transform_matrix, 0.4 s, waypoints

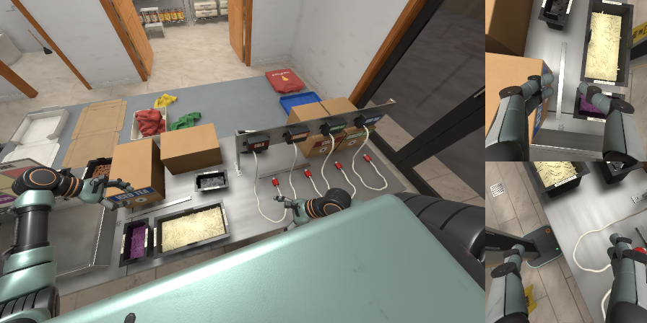R 241 -216 1036, 22 50 -84, 91 -42 0, 126, tips 0 -75 146, 12 74 147, -12 74 147. L 491 326 1088, 2 -49 -87, -100 -4 0, 38, tips 0 28 145, 12 -26 147, -12 -27 147. Base. Camera 124 -30 1689, 52 -17 -83, -31 -95 0
right matrix: 0.353 0.908 0.225 0.241 0.760 -0.419 0.498 -0.216 0.546 -0.005 -0.838 1.036; gripper: 0.126; thumb: 0.000 -0.075 0.146; index: 0.012 0.074 0.147; middle: -0.012 0.074 0.147
left matrix: 0.037 -0.999 0.017 0.491 -0.869 -0.041 -0.494 0.326 0.494 0.004 -0.870 1.088; gripper: 0.038; thumb: 0.000 0.028 0.145; index: 0.012 -0.026 0.147; middle: -0.012 -0.027 0.147
base: 0.000 0.000 0.000

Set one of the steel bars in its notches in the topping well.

right matrix: 0.352 0.908 0.227 0.238 0.762 -0.419 0.493 -0.212 0.543 -0.001 -0.840 1.038
left matrix: 0.037 -0.999 0.019 0.488 -0.866 -0.041 -0.498 0.330 0.498 0.002 -0.867 1.088; index: 0.012 -0.027 0.147
base: 0.008 -0.017 -0.023
